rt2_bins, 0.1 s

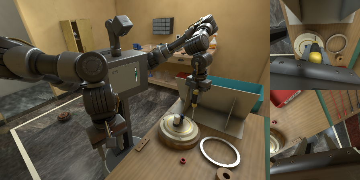R 490 -271 248, 0 0 -100, 0 -100 0, 56. L 460 234 230, 0 0 -100, 100 3 0, 29. Base. Camera 787 -345 634, -75 46 -48, 56 83 -7

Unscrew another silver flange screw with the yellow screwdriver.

0 128 128 128 128 128 128 125 128 128 128 128 128 172 255 128 128 128
